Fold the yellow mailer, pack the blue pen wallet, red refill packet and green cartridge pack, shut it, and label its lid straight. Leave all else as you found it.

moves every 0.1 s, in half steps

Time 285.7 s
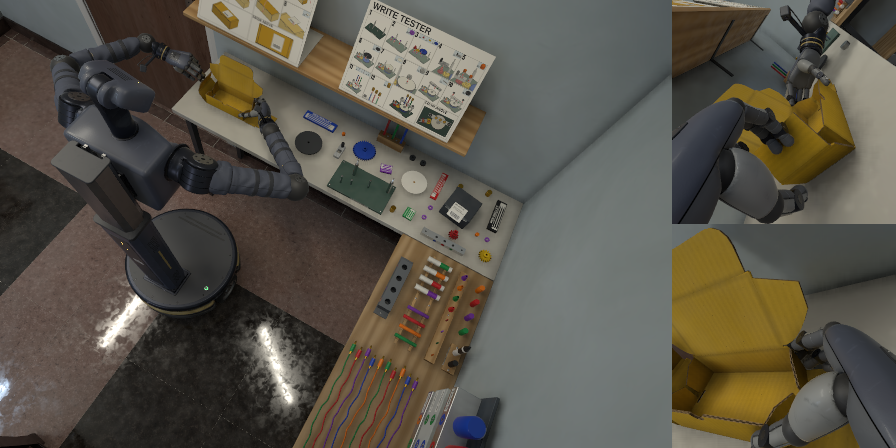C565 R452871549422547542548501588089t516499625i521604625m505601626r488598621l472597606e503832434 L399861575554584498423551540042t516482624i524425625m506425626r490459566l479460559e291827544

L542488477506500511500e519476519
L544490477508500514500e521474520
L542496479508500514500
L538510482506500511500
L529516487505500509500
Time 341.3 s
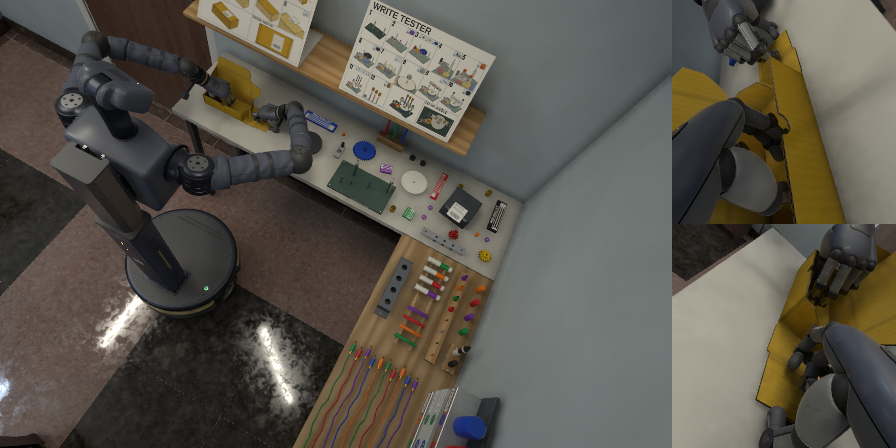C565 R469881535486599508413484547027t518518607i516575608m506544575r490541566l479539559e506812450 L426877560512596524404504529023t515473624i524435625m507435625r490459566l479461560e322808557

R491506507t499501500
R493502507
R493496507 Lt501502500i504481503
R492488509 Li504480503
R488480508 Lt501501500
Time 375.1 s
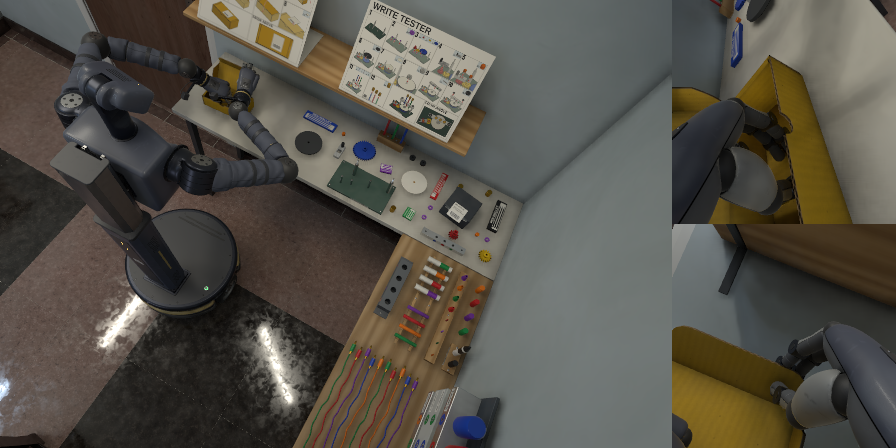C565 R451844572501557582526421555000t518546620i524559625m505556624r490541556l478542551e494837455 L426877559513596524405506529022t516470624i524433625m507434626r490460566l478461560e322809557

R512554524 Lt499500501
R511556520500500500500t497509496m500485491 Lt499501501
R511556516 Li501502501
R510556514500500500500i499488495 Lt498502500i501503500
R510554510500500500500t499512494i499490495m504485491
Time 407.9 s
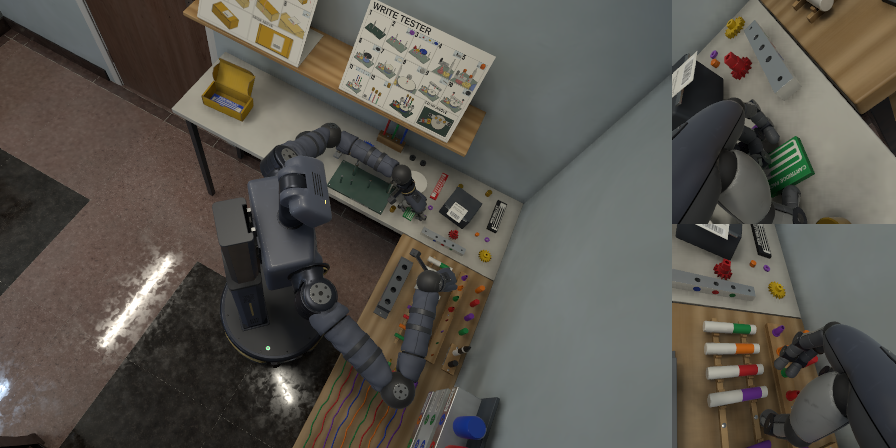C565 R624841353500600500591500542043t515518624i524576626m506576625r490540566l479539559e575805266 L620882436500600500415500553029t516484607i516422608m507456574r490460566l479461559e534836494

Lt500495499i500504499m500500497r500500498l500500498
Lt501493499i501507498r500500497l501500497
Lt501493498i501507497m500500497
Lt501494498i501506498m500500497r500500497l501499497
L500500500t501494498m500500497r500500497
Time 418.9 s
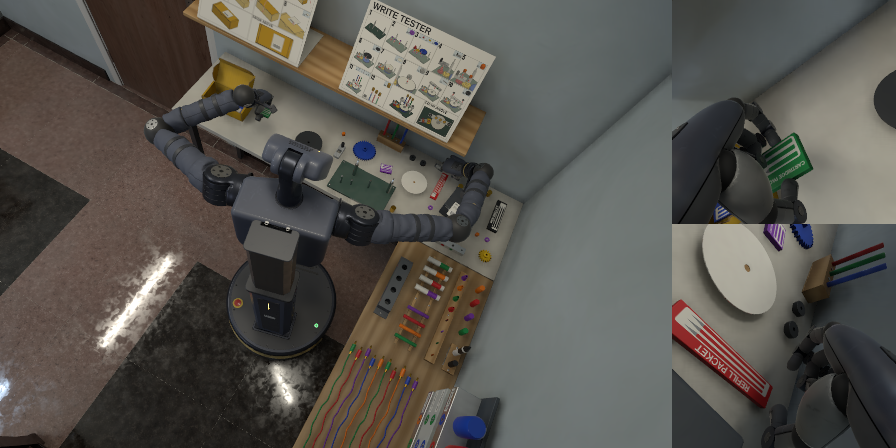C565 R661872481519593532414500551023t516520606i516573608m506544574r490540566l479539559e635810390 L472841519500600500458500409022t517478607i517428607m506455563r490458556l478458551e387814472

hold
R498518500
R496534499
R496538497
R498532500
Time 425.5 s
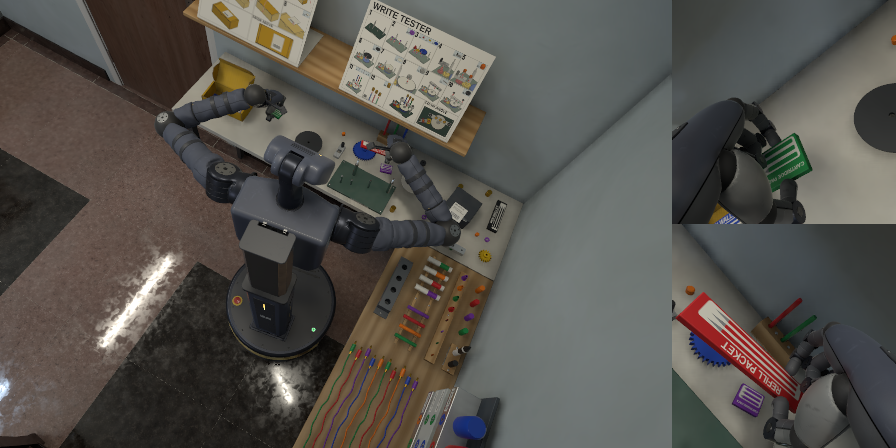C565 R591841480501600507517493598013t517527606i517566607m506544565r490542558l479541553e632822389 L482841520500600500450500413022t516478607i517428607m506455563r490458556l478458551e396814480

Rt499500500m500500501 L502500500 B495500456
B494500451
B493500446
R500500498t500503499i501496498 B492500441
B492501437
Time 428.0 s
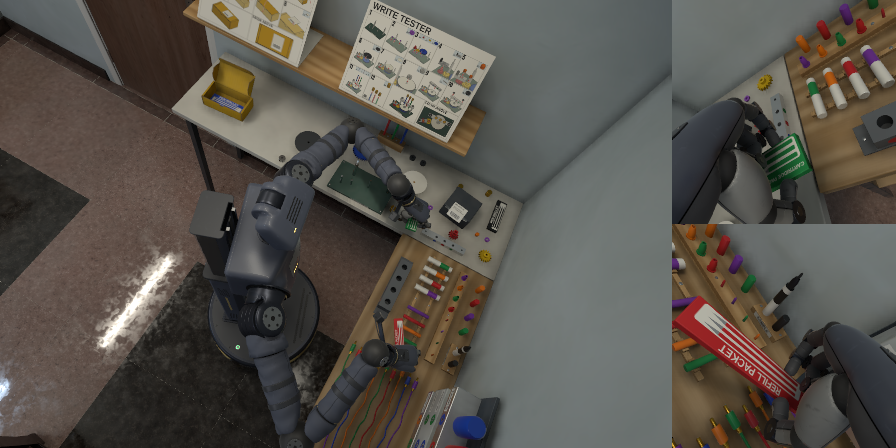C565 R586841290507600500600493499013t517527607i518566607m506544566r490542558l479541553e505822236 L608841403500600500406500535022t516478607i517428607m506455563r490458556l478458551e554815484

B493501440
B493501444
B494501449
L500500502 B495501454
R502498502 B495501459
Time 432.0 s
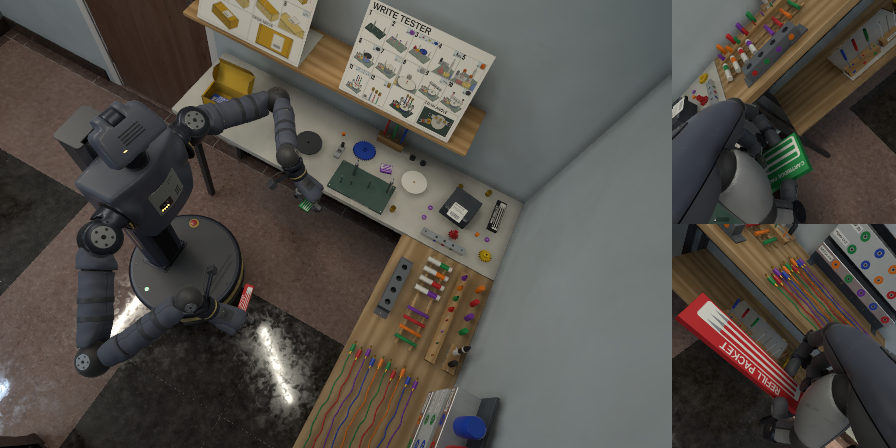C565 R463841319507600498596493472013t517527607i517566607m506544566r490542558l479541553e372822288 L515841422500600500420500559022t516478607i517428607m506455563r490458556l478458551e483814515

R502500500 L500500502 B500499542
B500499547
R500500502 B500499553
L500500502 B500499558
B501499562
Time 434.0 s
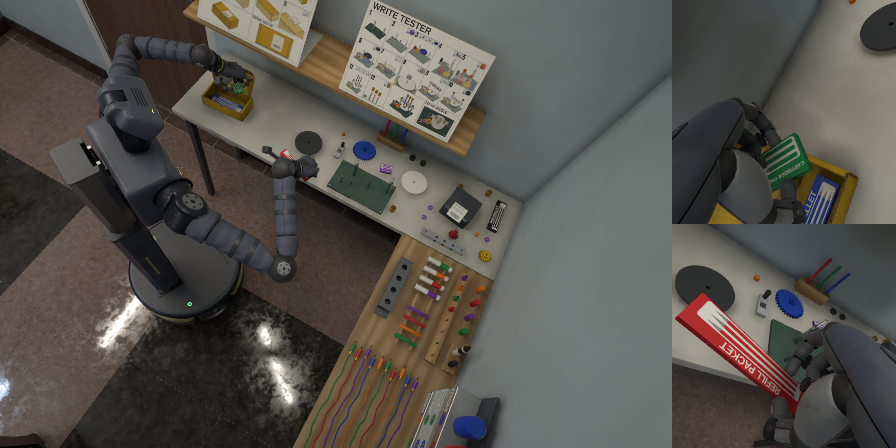C565 R511841453505600505570493571013t517527607i517566607m506544566r490542558l479541553e497822360 L444841546500600500410500457022t516478607i517428607m506455563r490458556l478458551e344814561

B501498573
B501498570
B501498566
L500500498 B501498561
R500500498 B502498557
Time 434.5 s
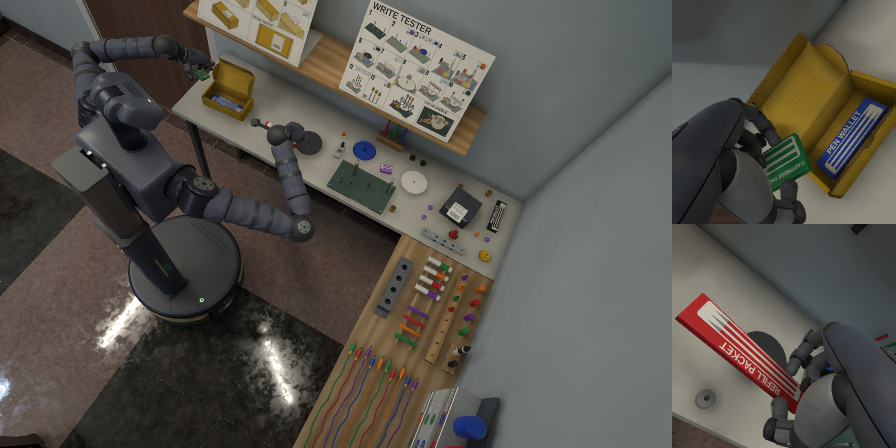C565 R497841490503600506546493588013t517527607i517566607m506544566r490542558l479541553e509822394 L406841561500600500426500433022t516478607i517428607m506455563r490458556l478458551e310814548

B502498552
B501498548
B501498542
R500498498 B501498535
Rt499502499i501496498 L502498500 B501498529
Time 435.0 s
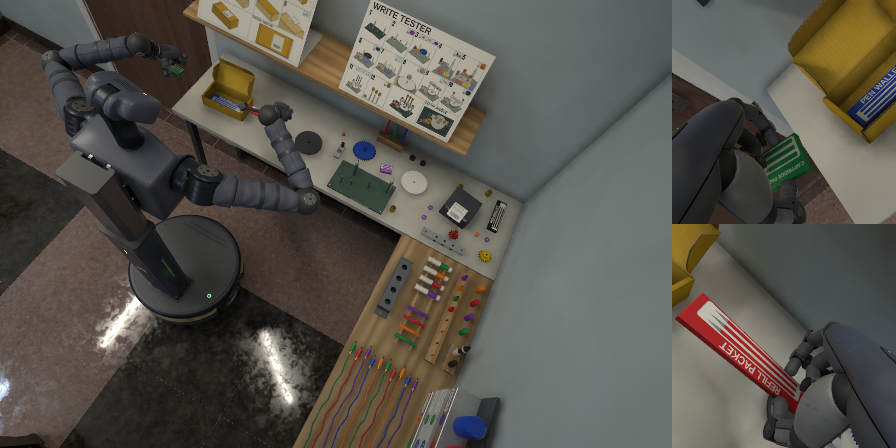C565 R484841510502600506530493595013t517527607i517566607m506544566r490542558l479541553e513822417 L382841564500600500439500421022t516478607i517428607m506455563r490458556l478458551e289814535

B501498524
L502500498 B501498518
R500500498 L502500498 B501498511
B501498505
hold
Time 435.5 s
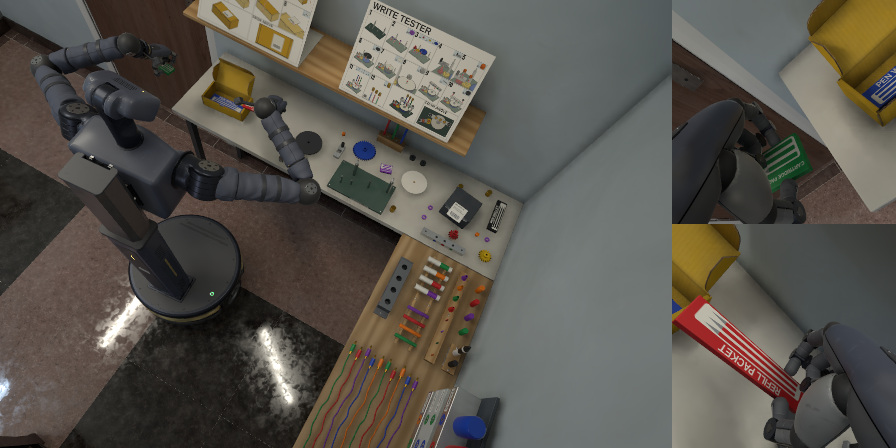C565 R479841516502600507525493597013t517527607i518566607m506544566r490542558l479541553e513822425 L374841564500600500444500417022t516478607i517428607m506455563r490458556l478458551e284814530

hold
hold
hold
R483506515497502495500 B500500500
R466512533495506491500
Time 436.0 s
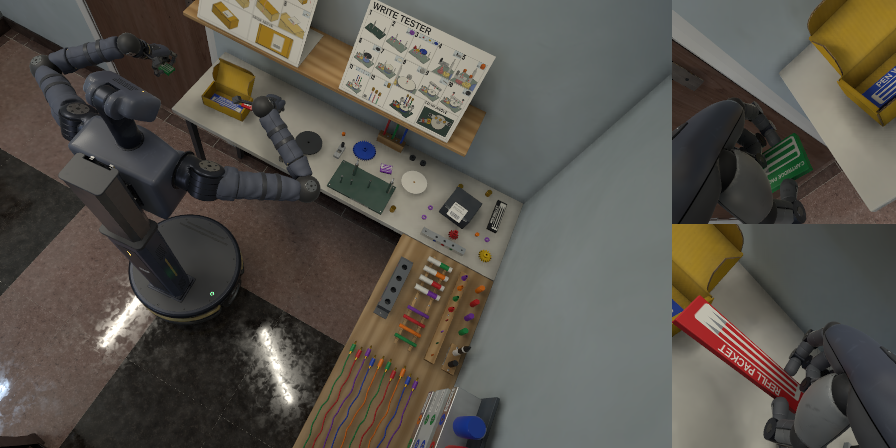C565 R477842519504600505525494597013t517527607i518566607m506544566r490542558l479541553e513823429 L374841564500600501444500417022t516478607i517428607m506455563r490458556l478458551e284814530

R447518552492508486500
R432522564491510482500
R425524569489512480500t500503499
R425524569489512480500
R426524567489512480500t500502499
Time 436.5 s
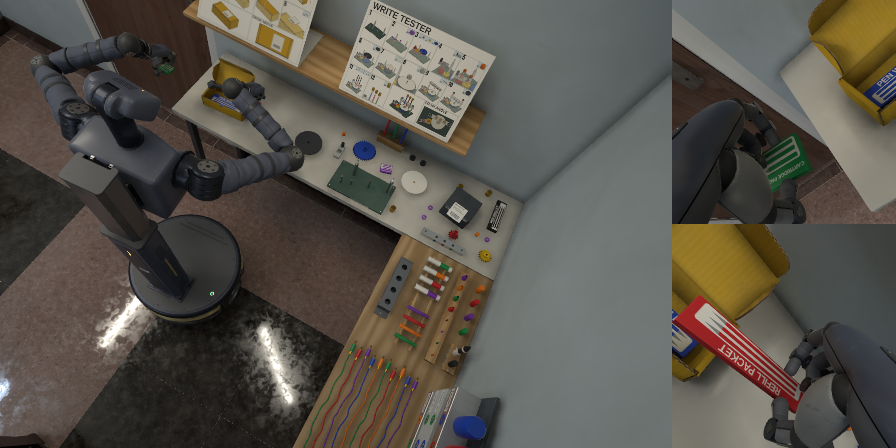C565 R461847534519598496534498594013t517527607i518566607m506544566r490542558l479541553e499828461 L374841564500600500444500417022t516478607i517428607m506455563r490458556l478458551e284814530

R426524567489512480500t500503499e417490606
R425524569491512480500e413486595
R428524565491510482500e413478583
R442520553492508485500i501495498m500501499l500501499e428466565
R459512538496506489500t500504498m500501498r500500499e450464544
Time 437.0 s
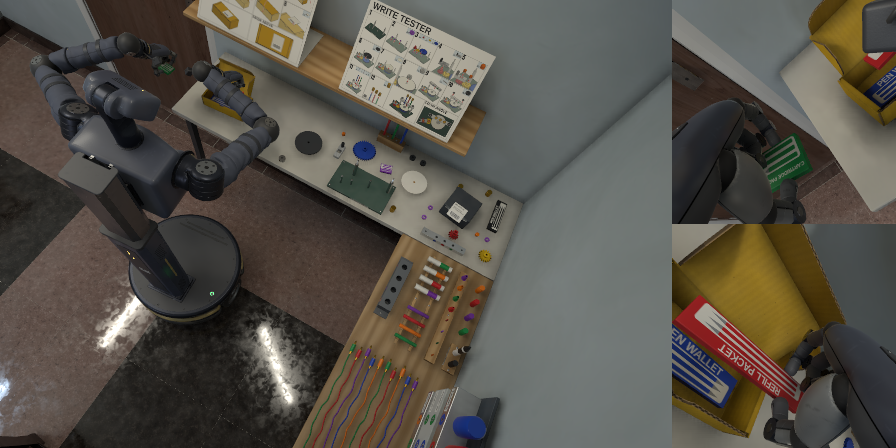C565 R441854552536592483544500590013t517527607i518566607m506544566r490542558l479541553e476823486 L374841564500600500444500417022t516478607i517428607m506455563r490458556l478458551e284814530

R479506519t500505498i501494497m500501498r500501498l500501499e474480522
R495502505500500500500m500500498l500500499
Rt500502499i500496498m500500499
Rm500500501r500500501
R498504500500500498500r500499501l501500501
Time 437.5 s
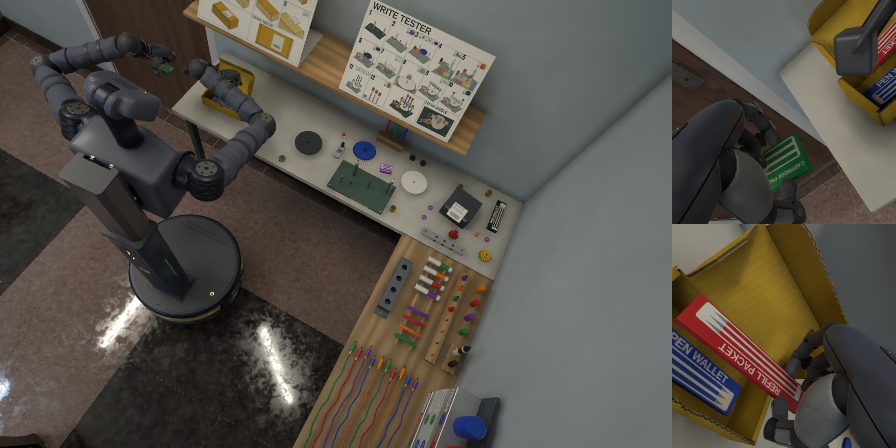C565 R440855554537591482545500589013t517527607i517566607m506545564r490543557l478541552e472820489 L374841564500600500444500417022t516478607i517428607m506455563r490458556l478458551e284814530

R496524499497500491500m500499502
R496546501494498485500
R496554501495496483500
R496550501494498485500
R498540500
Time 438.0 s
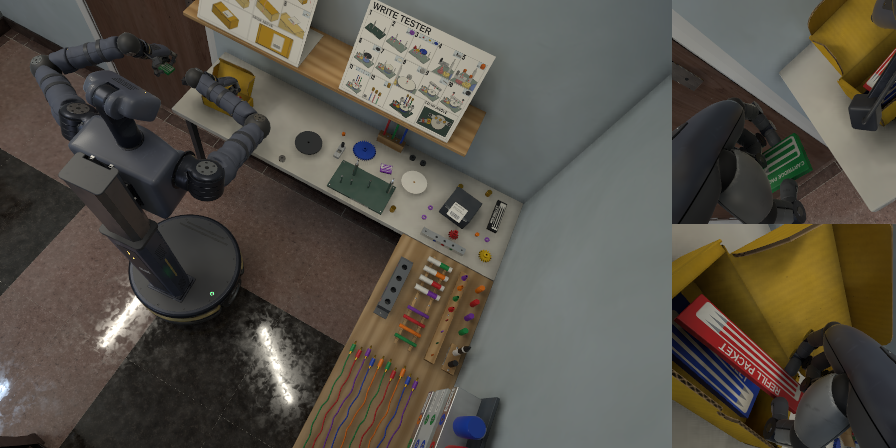C565 R439866554548585478543498590013t517527607i517566607m506544566r490542558l479541552e467824490 L374841564500600500444500417022t516478607i517428607m506455563r490458556l478458551e284815530

R500530500
R500516500
hold
hold
Ri501497499r500500501
Rt500501500i500499500r500500501
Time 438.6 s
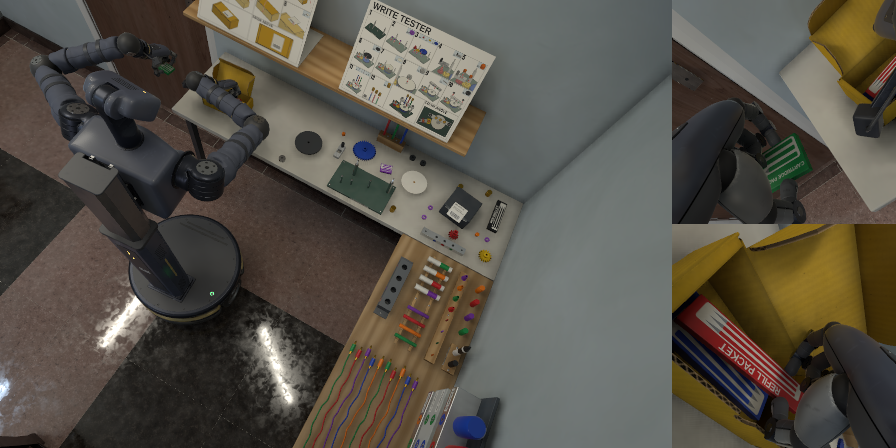C565 R439869554548585478543498590013t517527607i518566607m506544566r490542558l479541553e467826490 L374841564500600500444500417022t516478607i517428607m506455563r490458556l478458551e284814530

Rt500499500i500501500r500500499
Rt500497500i500502500r500500499
Rt500496501i500503500
Rt500498500
R500496498t500499500
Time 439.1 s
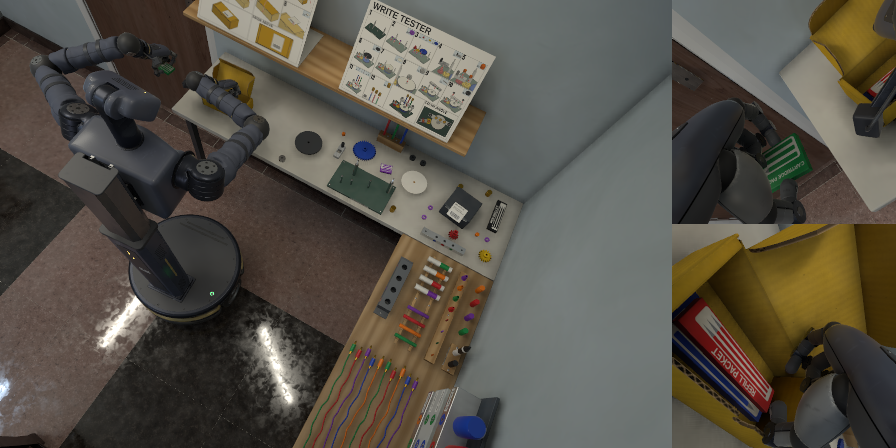C565 R439869554548585478543498590018t517524607i517569608m506544566r490542558l479541553e467826490 L374841564500600500444500417022t516478607i517428607m506455563r490458556l478458551e284814530

R500478498
R502454498m500500501r500500501l500500501e510474504
R512438488501498504500m500500505r500499504l500499502e527466498
R527434474503496509500t500500499m500500506l501497503e553460485
R550446454505492517500m500500506r499500504l501498503e588464458
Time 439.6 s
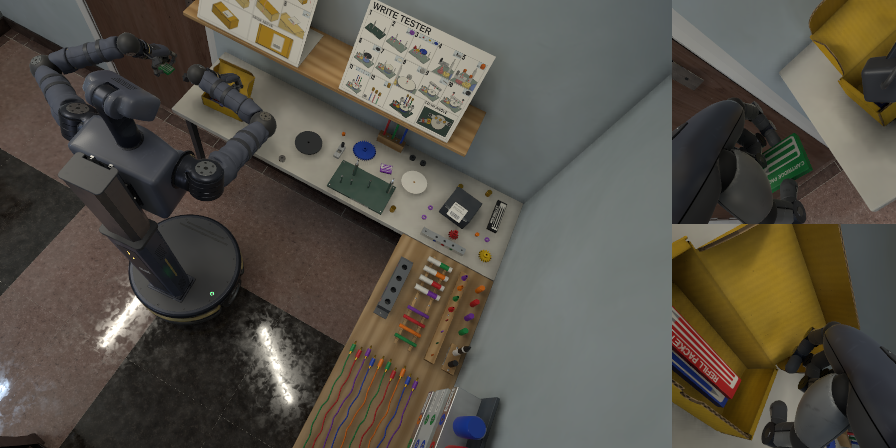C565 R443856550545588481541499591018t517523607i517569608m506544571r491541561l479539555e473819489 L374841564500600500444500417022t516478607i517428607m506455563r490458556l478458551e284814530

R570460437508490526500r499501503l500499503e612484426
R579468428509490530500m500500502r500500502e614498404
R579470426509492530500r500500502l500500502e606502390
R577470426507490528500m500500501l500500502e593500380
R577470428507490528500r500500502e581496370
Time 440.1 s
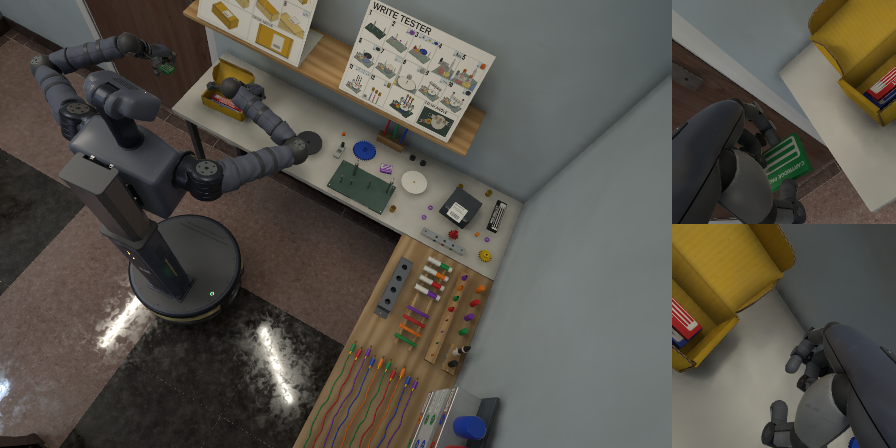C565 R463847531521598493532500595018t517523606i517569608m506544574r490541565l479539559e502817462 L374841564500600500444500417022t516478607i517428607m506455563r490458556l478458551e284814530

R577470428509490528500r500499501e568494359
R575472431507490528500r500499501e552494359
R562478444506492523500
R545484459505494517500
R522490477
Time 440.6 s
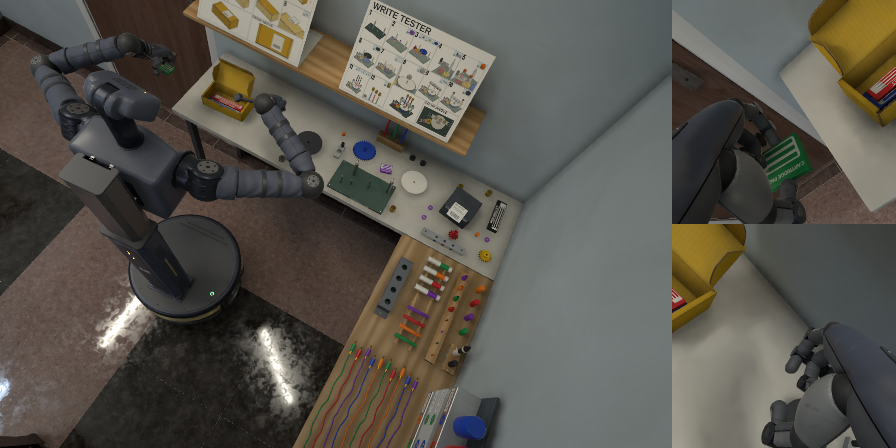C565 R479841516501600500524499597018t517523606i517569608m506544574r490540566l478539559e515814428 L374841564500600500444500417022t516478607i517428607m506455563r490458556l478458551e284814530

R507496495500500502500
hold
hold
L521506497502510500500
L543512495504522501500
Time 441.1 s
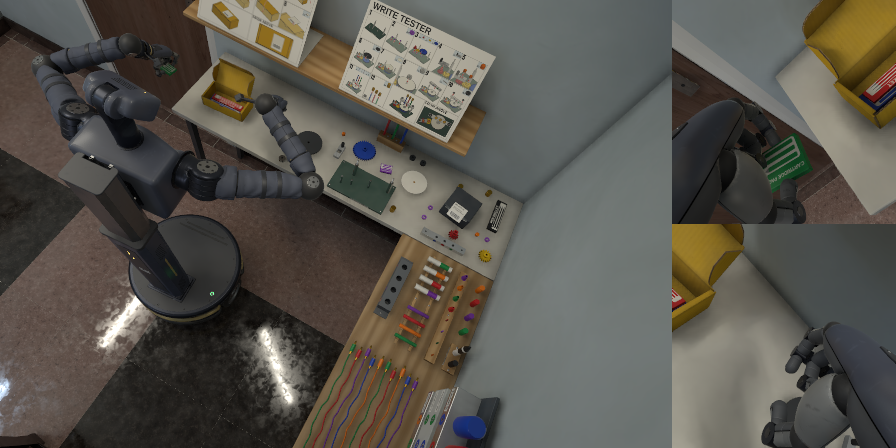C565 R479841516500600500525500597018t517523606i517569608m506544574r490540566l478539559e515814426 L377842564500600501439501420022t516478607i517428607m506455563r490458556l478458551e285815531

L558520494504528503500
L566524495504532503500
L568522493504534503500
L568522493504536503500
L568522493506536501500
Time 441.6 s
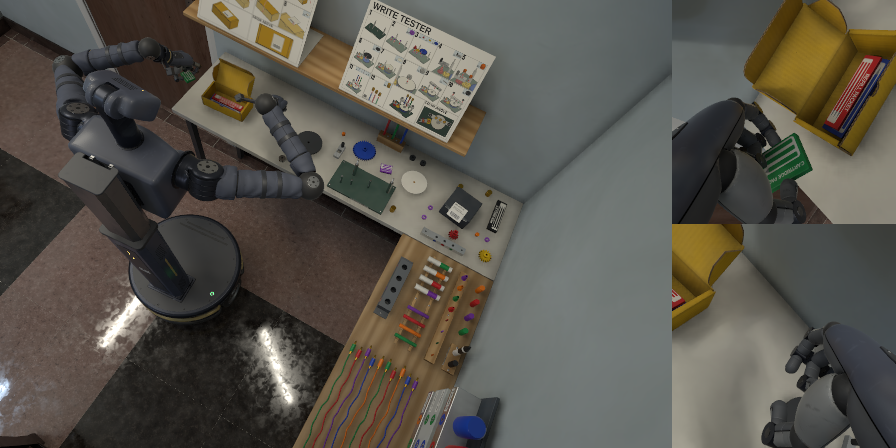C565 R479841516500600500525500597018t517523606i517569608m506544574r490540566l478539559e515814426 L396848562498600505417501444022t516478607i517428607m506455563r490458556l478458551e298820537

L568522493506534501500
L568522493504534501500
L568522493504534501500
L568522493506534501500
L568520493506534501500
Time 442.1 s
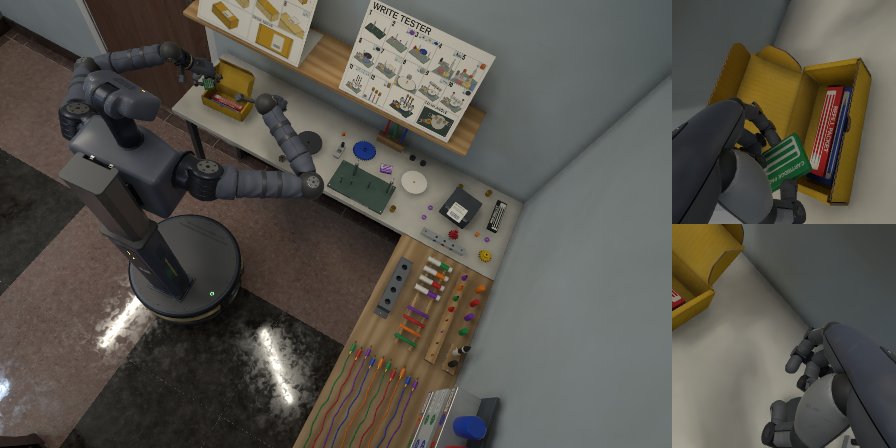C565 R479841516500600500525500597018t517523606i517569608m506544574r490540566l478539559e515814426 L415854561499599510404501474022t516478607i517428607m506455563r490458556l478458551e313824541

L566522493504534503500
L566524493504534503500
L558532496504528501500e550504504
L545540496504522501500
L525548496502514500500
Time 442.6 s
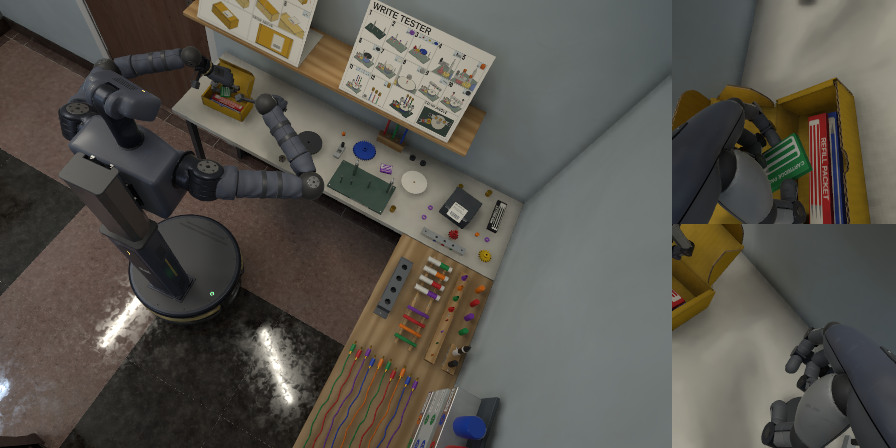C565 R479841516500600500525500597018t517523606i517569608m506544574r490540566l478539559e515814426 L430863559500599514400499500022t516478607i517428607m506455563r490458556l478458551e328826543

L509554497
L500550500
L498540500
L498530500
L500524500
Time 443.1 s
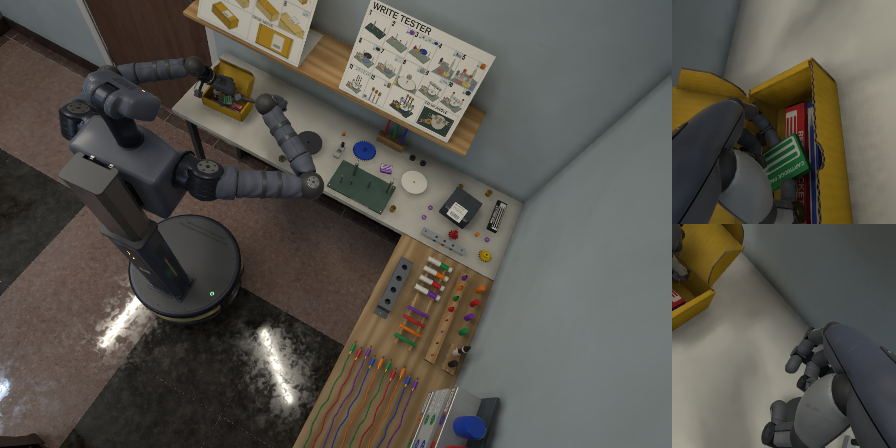C565 R479841516500600500525500597018t517523606i517569608m506544574r490540566l478539559e515814426 L430875559500599514400500501022t516478607i517428607m506455563r490458556l478458551e329832541

L500514500
hold
hold
hold
Lt500496499i500503499
Lt501500500i500501500
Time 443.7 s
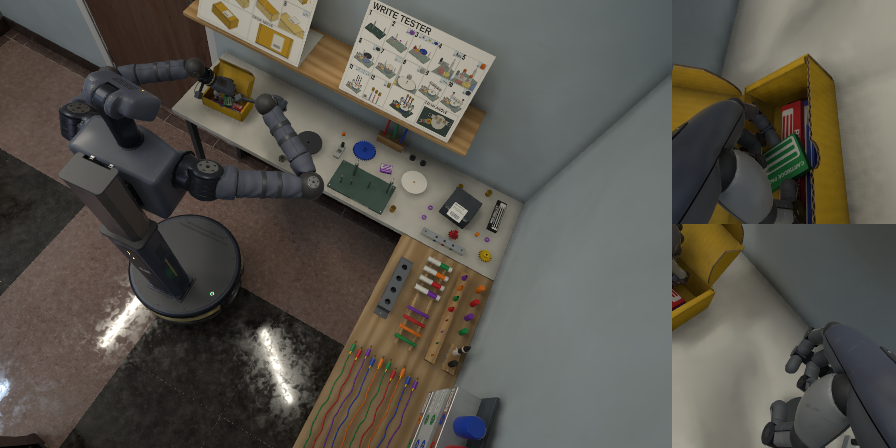C565 R479841516500600500525500597018t517523606i517569608m506544574r490540566l478539559e515814426 L430876559500599514400500501022t516478607i517428607m506455563r490458556l478458551e329833540

Lt500502500i500499500
Lt500503500i500497500
Lt498503500i500497500
Lt499502500
Lm500501504r500500503l501501503
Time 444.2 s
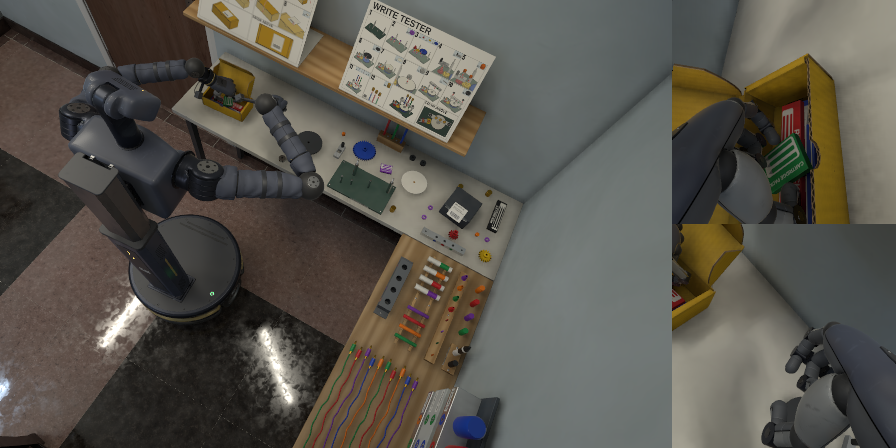C565 R479841516500600500525500597018t517523606i517569608m506544574r490540566l478539559e515814426 L430876559500599514400500501027t515482607i517424607m506455563r490458556l478458551e329833540

Lt501501500m500502507r500501503l500501503
L500486500m500502507r500502507l501502506
L500462500m500500506r500500504l500501503
L498440500m500499504r500500504l500500503
L494426501500498500500m500499503l500500502
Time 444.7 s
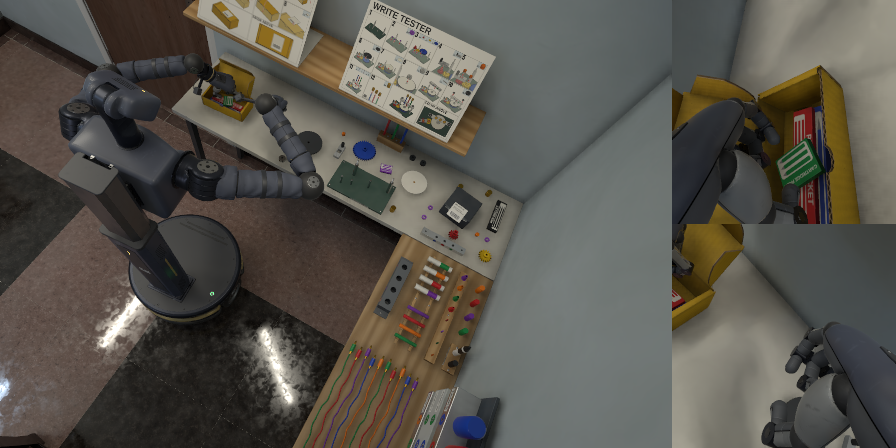C565 R479841516500600500525500597018t517523606i517569608m506544574r490540566l478539559e515814426 L430868559500599514400500501027t516483607i517424607m506457572r490459562l478460557e329830542

L477428502498488500500r500500502
L453442502496476497500r500500502
L434460505496468497500l500500501
L426472506494464497500r500501501
L424476505494462497500r500501501e433486491
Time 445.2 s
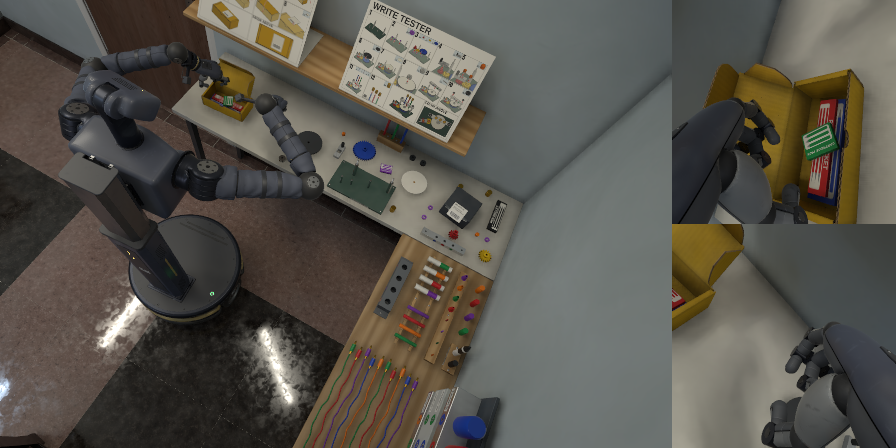C565 R479841516500600500525500597018t517523606i517569608m506544574r490540566l478539559e515814426 L417854560500599511403502478028t516483607i517424607m506456574r490459565l478460559e316825542

L426476506494462499500l501501501e435484489
L426476506494462499500e439482488
L426478506494462499500
L424476505496464499500
L424476505494464497500
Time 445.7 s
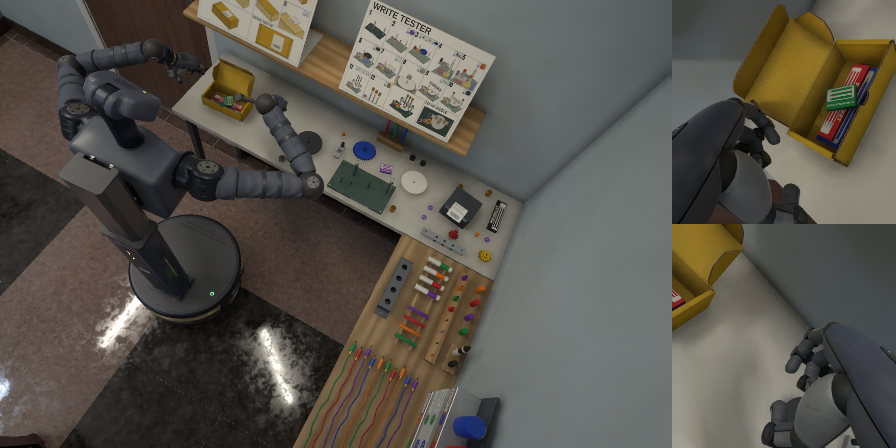C565 R479841516500600500525500597018t517523606i517569608m506544574r490540566l478539559e515814426 L398848562499600506415502447028t516483607i517424607m506456574r490460566l479461560e299820538

L426476506494462497500
L426478506494462499500
L430480504494466499500
L439482504496470499500
L457486503498478500500
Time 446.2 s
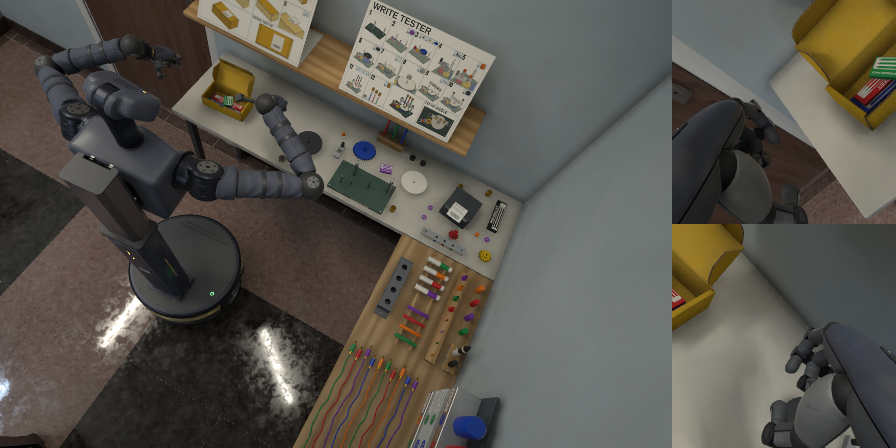C565 R479841516500600500525500597018t517523606i517569608m506544574r490540566l478539559e515814426 L377842563500600501440501420028t516483607i517424607m506456574r490460566l479461560e285816531

L481494503
hold
L500500500
hold
Lt500500501i499498502m500500501
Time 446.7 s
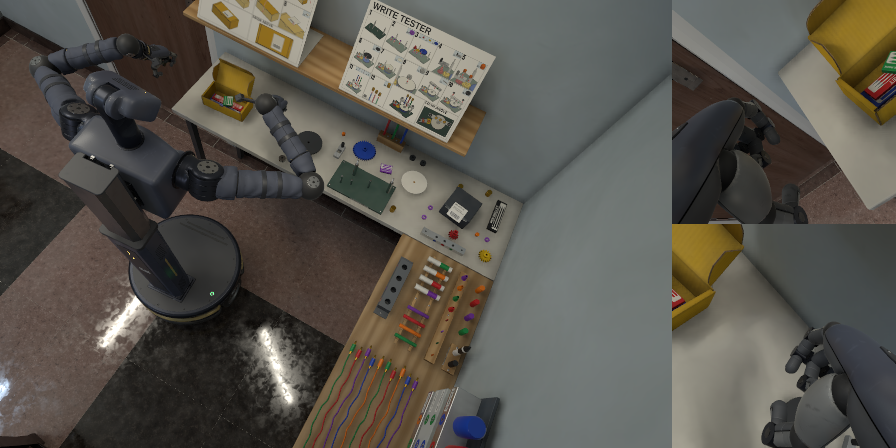C565 R479841516500600500525500597018t517523606i517569608m506544574r490540566l478539559e515814426 L374841563500600500444500417028t516483607i517424607m506456574r490460566l479461560e283815530

Lt501504508i500492511m499499512
Lt502514515i502482517m498490532
Lt498523515i504476513m499461546
Lt499523508i505481505m501441536
L500500500t499514501i506491500m502456517
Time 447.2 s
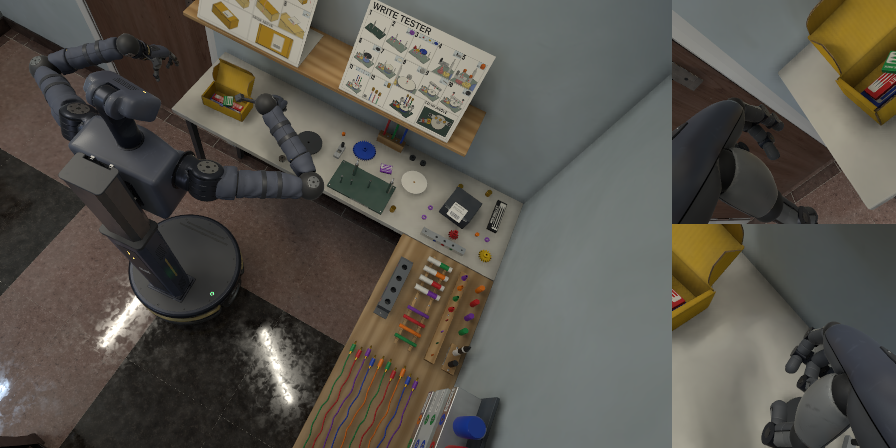C565 R479841516500600500525500597018t517523606i517569608m506544574r490540566l478539559e515814426 L374841563500600500443500418071t516502624i519399625m504433618r490460566l479461560e283815530

Lt499506499m502475502
Li502499500m500490499
hold
Rt500499502i499503502m500500501 Lt500501500m500497500
Rt500489510i499515506m499504512r500499505l501500502
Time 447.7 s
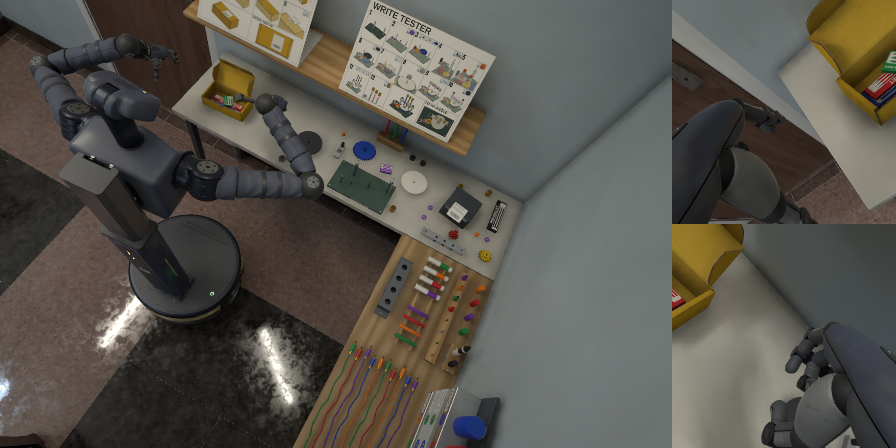C565 R479841516500600500525500597019t517523607i517570608m506544574r490540566l478539559e515814426 L374841563500600500443500418096t515512623i524394624m506394625r490460566l479461560e283815530

Rt500471514i500536507m498527534r498509529l501499515
Rt499454505i503551498m498564537r495544547l497521540
Rt496455493i505541493m499577519r496578535l492563538
Rt496469486i504522492m500554500r496575509l489583507
Rt499486489i502508496m500524494r502547490l493559487
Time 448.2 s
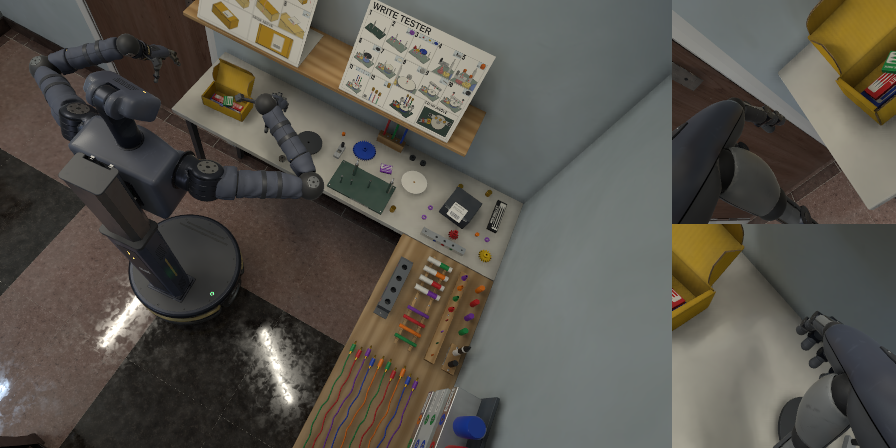C565 R479841516500600500525500597096t514469612i520627608m504620613r485611614l471598604e515814426 L374841563500600500443500418096t515512623i524394624m506393625r490460566l479461560e283815530

Rm500510496l500523485
Rm500506497r503508495l501507492
R495506507503502509500t501508507i500492507m500493507r501492507l503495504 L507504509498498498500t500496501i500501500m500501500
R488516522507504521500t500512510i500488510m500488510r500490509l502493507 L520510524495498491500t500492502i500504501m500504500r500500499l500500499
R479528539512508537500t500511509i500488510m500488510r500489509 L538520541494498485500t500497501i500501500m500501500r499500500l500500499
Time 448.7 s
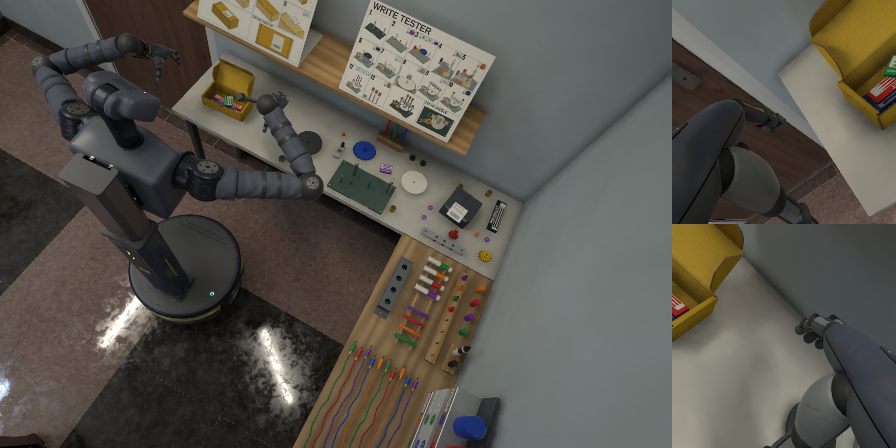C565 R478842517495600502526500597096t515468610i521625611m504625613r487625609l472617593e515816426 L375842565502600500444501417096t515510623i523397625m506394625r490460566l479461560e284816531

R473540552516510547500t500509506i500494505m500494504r500496503l500496503 L553528558493496481500t500494502i500501501m500503501r500500499
R468544557519512554500i500494504m500495503r500495503 L560532567492494476500t500502500i500497499m500502500r500500501l500500501e540526517
R468546557521512556500t500504502r500496503 L561534569490494474500t500497501r500499500l501500500
R466546557521512556500t500498499i500495502m500498501r500497502 L560532565492494476500t500503499r500500501l500500501
R466548557519512556500t500499499i500495502m500497501 L561530559493496479500
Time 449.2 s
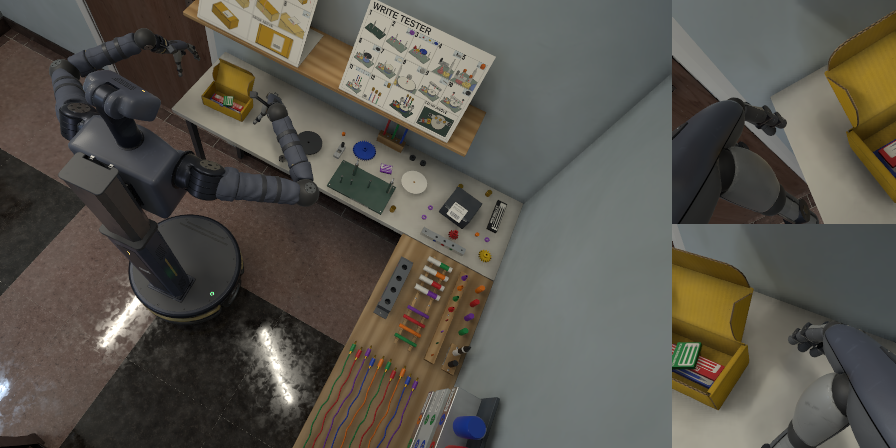C565 R467854534448582521536499593096t515480619i521613620m504614621r487615617l472611597e511828426 L393850582524597491449505414093t515506625i523398625m506398625r490460566l479461559e296824535

R464552555518512552500t500498499i500500499m500499500 L558522542495496481500
R465558549515510543500t500501500i500501500 L552514517498498488500
R466558535513508531500t500506502i500499500m500499500 L545506496499498494500
R472554520508504515500t500502501i500501500m500501500 L541500485
R482540509503502507500e489520506 L529498487
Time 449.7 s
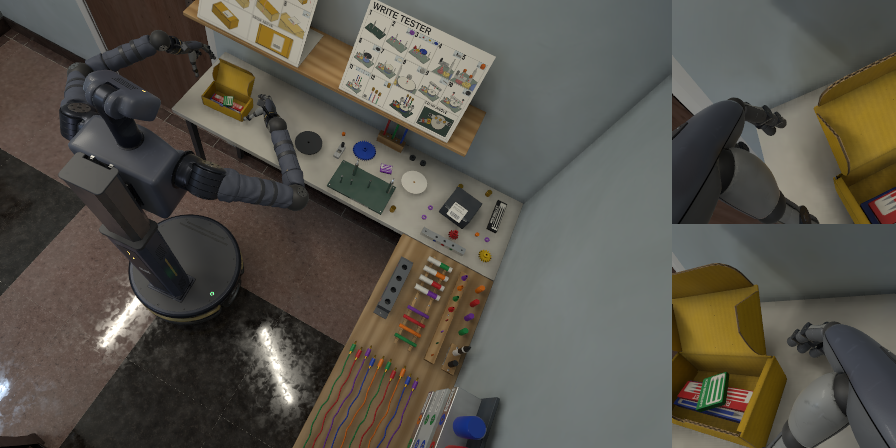C565 R458866546426557534543502590096t515482619i521611621m504612621r487614617l472611597e503843429 L406854587533594488451507413096t515508624i523398625m506398625r490460566l478461560e307829538

R491518503 L513500494
R498504500 L502500498
hold
hold
hold
hold
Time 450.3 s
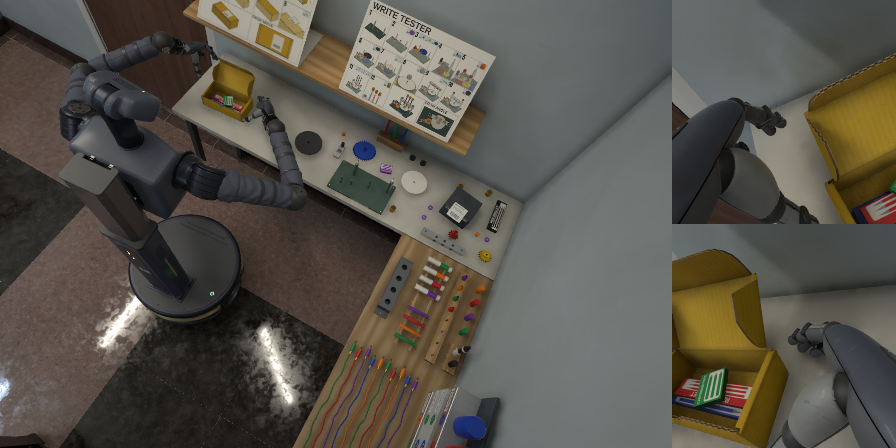C565 R456870547425556535543502590096t515481619i521613620m504613621r487614617l472611597e503844430 L409854586533594489451507413096t515508624i523398625m506398625r490460566l478461560e308829538

hold
R502498498
hold
R500500500
hold
R496500501t500501501i500499500r500498502l500498501
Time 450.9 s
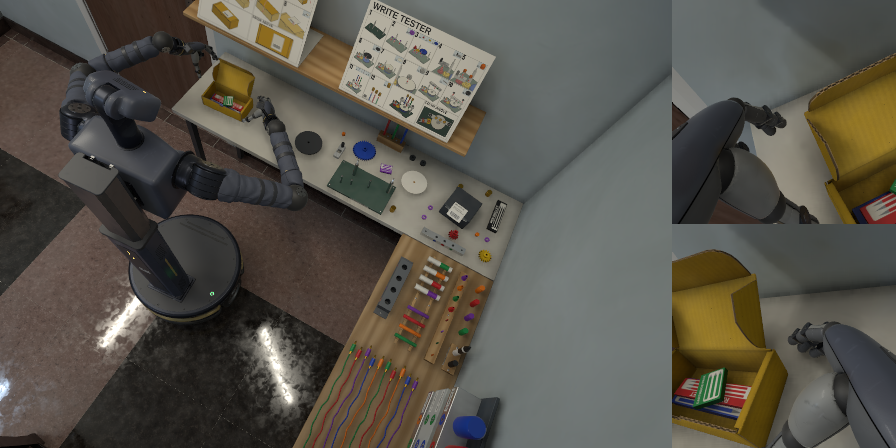C565 R456870546425556535543502590096t515481619i521613620m504613621r487614617l472611597e503844430 L409854586533594489451507413096t515508624i523398625m506398625r490460566l478461560e308829538

R485504508503500507500t500505502i500496501m500498500
R471506513506500511500t500502501i500498501m500498501r500498501
R465508516508500514500t500506502i500498501
R469508515506500513500t500512503i500495502m500497501
R480506509503500509500t500498499i500502499m500501500
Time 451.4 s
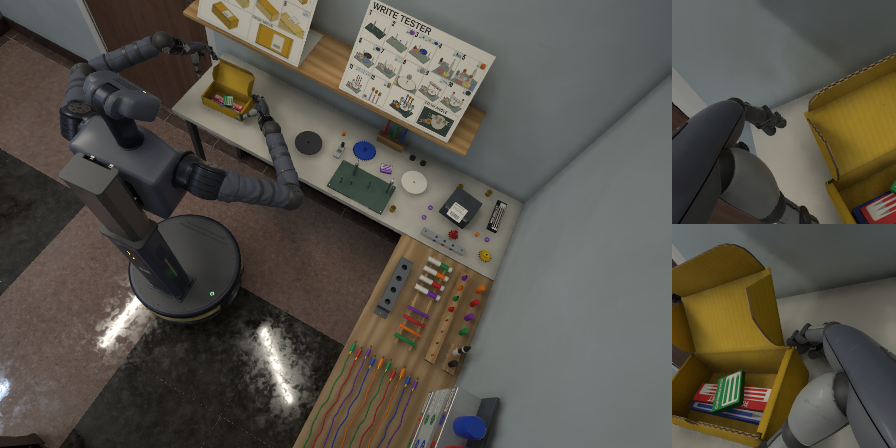C565 R449871550420547537543502590096t515488622i521609622m504611622r488612619l472609598e499848433 L408854586533594489451507413096t515508624i523398625m506398625r490460566l478461560e308829538

R493502503t500494498i500502499m500501500l500500501
Ri500503499m500501500
Rt500500501i500498501m500496502r500496502l500496503
Rt500503502i500497502m500495502r500495503
Rt500504502i500497502m500496502
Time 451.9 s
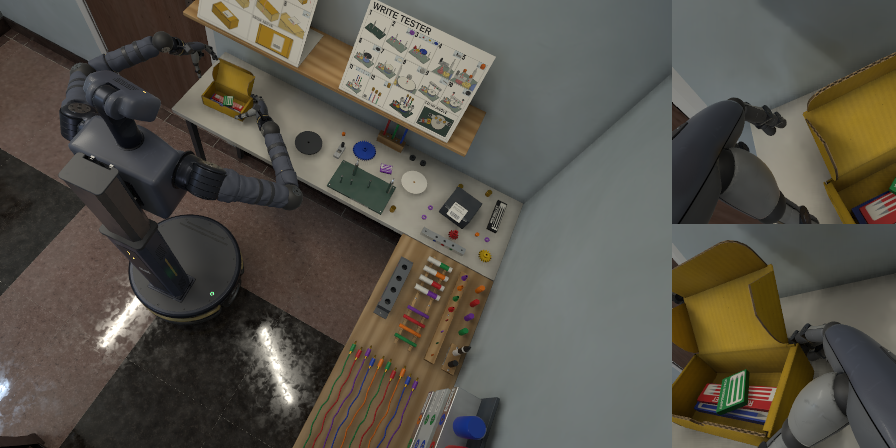C565 R448872550419546538543502590096t515484621i521609622m504608624r488609621l472606601e499849433 L409854586533594489451507413096t515508624i523398625m506398625r490460566l478461560e308829538

Ri500497502
Rt500506502i500498501r500496500l500497502
Rt500514503i500494501m500497500
Rt501521504i500490503m500494501
Rt501523503i500488503m500494501
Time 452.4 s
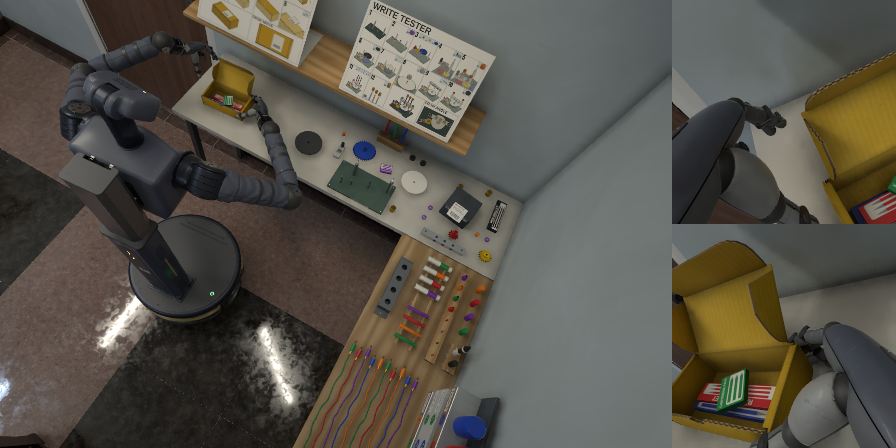C565 R448872550419546538543502590096t515493624i521607623m504604625r488604621l472603603e499849433 L409854586533594489451507413096t515508624i523398625m506398625r490460566l478461560e308829538

Rt500518502i500487503r500499500
Rt500517502i499486503r500498501
Rm500496500r500495501
hold
hold
